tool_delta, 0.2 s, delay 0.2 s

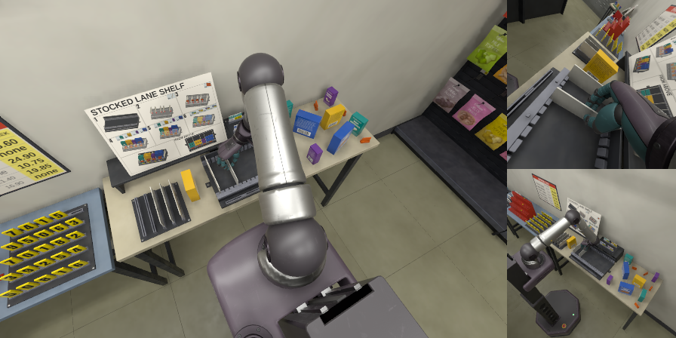R -101 852 529, -3 100 -2, -90 -4 -44, 11, tips 15 34 124, 24 60 125, 7 60 125, -10 42 59, -22 41 52. Base. Camera 901, 0 86 51, 100 0 0

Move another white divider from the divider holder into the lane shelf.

R500501479500500500501t500500500i500500500m500500500r501497506l501499507
